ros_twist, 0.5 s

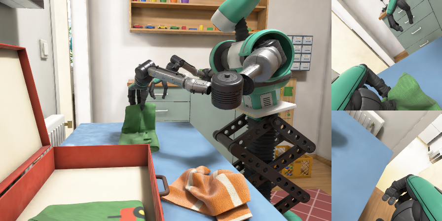R 438 -275 142, -1 0 -100, 100 1 -1, 34, tips 15 22 124, 21 71 125, 4 71 125, -13 71 122, -28 74 109. L 544 11 133, 5 -25 -97, -17 95 -25, 2, tips 16 -35 125, 22 -52 126, 8 -52 127, -13 -48 122, -28 -49 109. Base. Camera 578 1138 304, -12 -98 -17, -99 12 1

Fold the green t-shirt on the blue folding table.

right_twist: {linear: {x: -0.003, y: 0.053, z: 0.000}, angular: {x: 0.00, y: 0.00, z: 0.00}}
right_gripper: {position: 0.034}
right_thumb: {thumb_x: 0.000, thumb_y: 0.000, thumb_z: 0.000}
right_index: {index_x: 0.000, index_y: 0.000, index_z: 0.000}
right_middle: {middle_x: 0.000, middle_y: 0.000, middle_z: 0.000}
right_ring: {ring_x: 0.000, ring_y: 0.000, ring_z: 0.000}
right_little: {little_x: 0.000, little_y: 0.000, little_z: 0.000}
left_twist: {linear: {x: -0.002, y: 0.098, z: -0.023}, angular: {x: -0.29, y: -0.06, z: 0.06}}
left_gripper: {position: 0.000}
left_thumb: {thumb_x: 0.000, thumb_y: 0.000, thumb_z: 0.000}
left_index: {index_x: 0.000, index_y: 0.000, index_z: 0.000}
left_middle: {middle_x: 0.000, middle_y: 0.000, middle_z: 0.000}
left_ring: {ring_x: 0.000, ring_y: 0.000, ring_z: 0.000}
left_little: {little_x: 0.000, little_y: 0.000, little_z: 0.000}
cmd_vel: {linear: {x: 0.000, y: 0.000}, angular: {z: 0.000}}
